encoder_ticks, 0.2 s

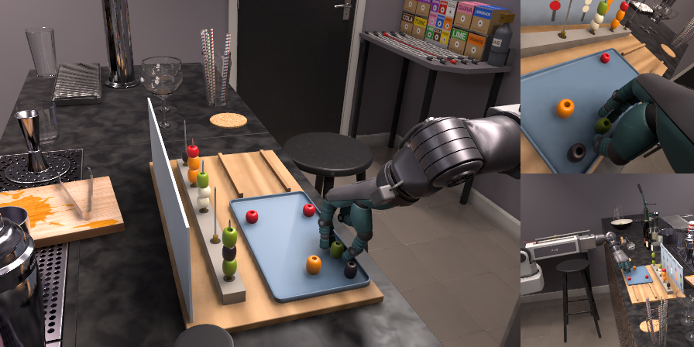R joints 9 91 77 -35 -77 84, 650 -198 34, 14 1 -99, 7 -100 0, 25, tips 15 27 122, 24 67 123, 6 68 123, -9 32 78, -18 32 70. Torso joints 699. Base. Camera 1088 220 471, -50 -73 -47, -84 55 4
2153,3085,77,1646,1176,2999,25,15,27,122,24,67,123,6,68,123,-9,32,78,-18,32,70,699,0,0,2048

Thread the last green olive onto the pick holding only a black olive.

2153,3085,77,1646,1176,2999,16,14,32,122,24,64,123,6,63,123,-9,31,77,-18,33,70,699,0,0,2048
